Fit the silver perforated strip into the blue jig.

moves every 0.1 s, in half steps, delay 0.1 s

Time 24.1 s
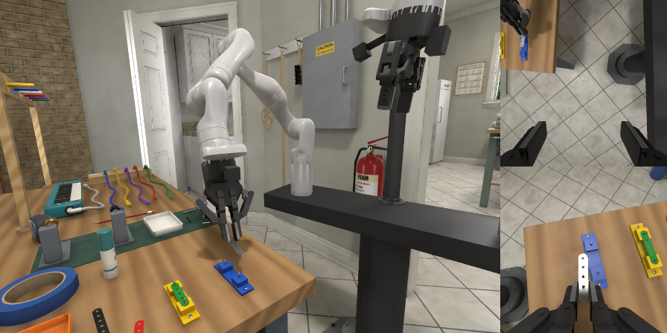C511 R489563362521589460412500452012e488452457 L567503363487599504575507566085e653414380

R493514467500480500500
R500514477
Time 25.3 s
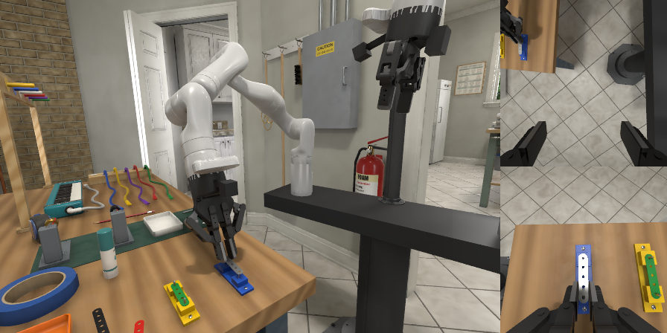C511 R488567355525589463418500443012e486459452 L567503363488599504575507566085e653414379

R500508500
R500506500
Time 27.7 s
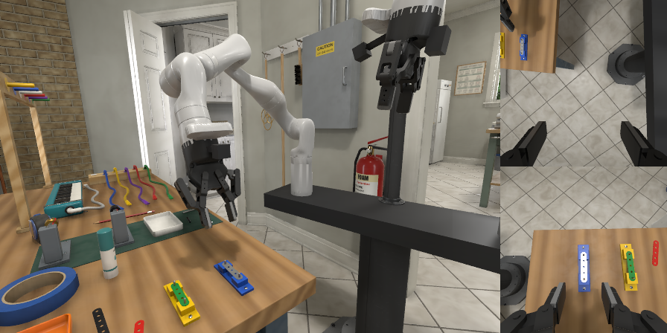C511 R485551359525589463418500443045e488451458 L567503363488599504575507566085e653414379

hold
hold
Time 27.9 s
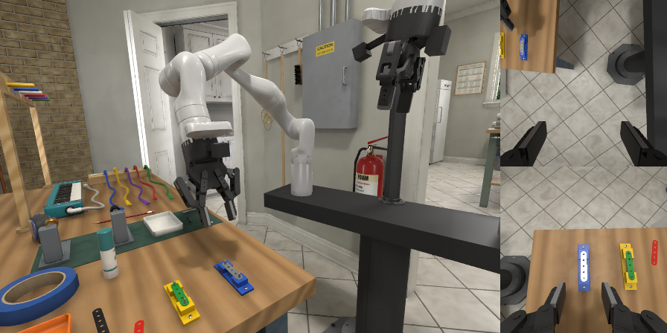C511 R485550359526589463418500443045e488451458 L567503363488599504575507566085e653414379

hold
hold
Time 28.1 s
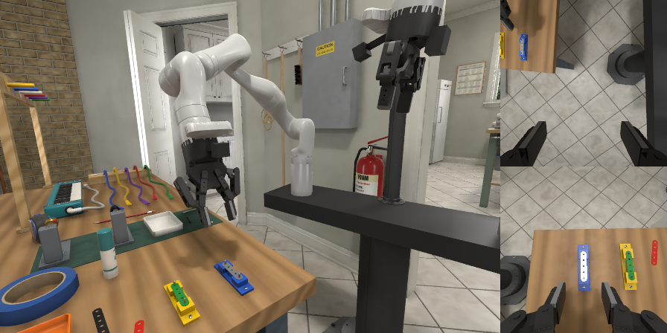C511 R485550359526589463418500443045e488451458 L567503363488599504575507566085e653414379

hold
hold
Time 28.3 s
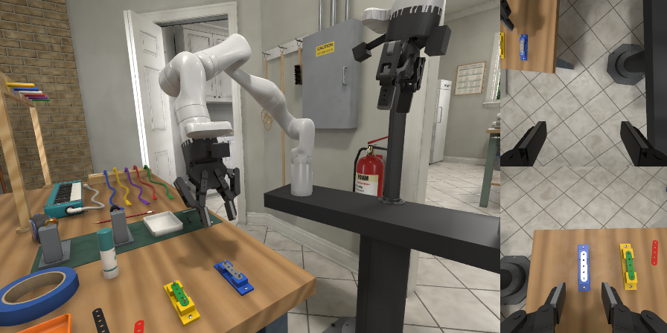C511 R485551359526589463418500443045e488451458 L567503363488599504575507566085e653414379

hold
hold
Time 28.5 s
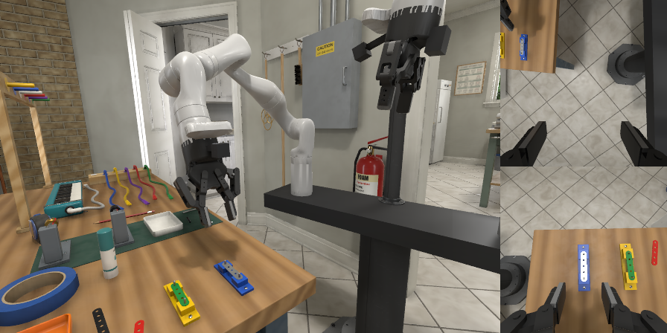C511 R485551359526589463418500443045e488451458 L567503363488599504575507566085e653414379

done
